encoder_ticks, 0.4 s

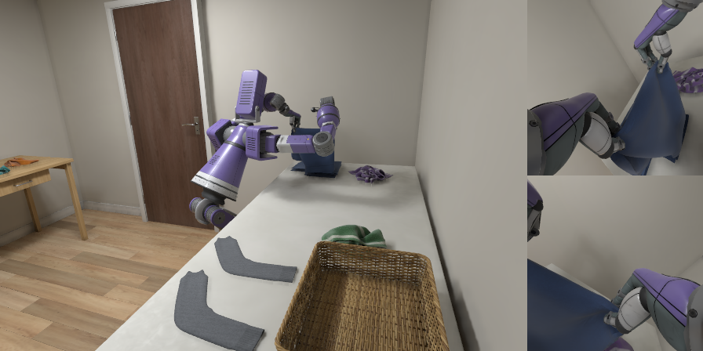R joints 120 71 -48 110 90 -78 13, 524 -267 1065, 18 9 -98, 88 44 20, 1, tips 20 33 124, 21 50 126, 4 48 126, -13 47 122. L joints 152 9 -75 113 77 -105 97, 422 -90 1066, 13 0 -99, -99 8 -13, 3, tips 16 -32 124, 22 -50 126, 5 -49 126, -13 -48 122. Torso joints 288. Base. Camera -969 -1476 1393, 60 74 -30, 77 -64 -5
3415,2853,1499,3301,3074,1163,2201,1,20,33,124,21,50,126,4,48,126,-13,47,122,3776,2145,1192,3332,2929,857,3148,3,16,-32,124,22,-50,126,5,-49,126,-13,-48,122,288,0,0,2048

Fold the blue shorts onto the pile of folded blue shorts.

3367,2818,1463,3277,3038,1208,2177,0,20,72,104,18,24,112,5,34,118,-13,47,122,3756,2180,1105,3346,2906,921,3179,0,21,-73,103,17,-24,111,5,-35,118,-12,-46,122,290,0,0,2048
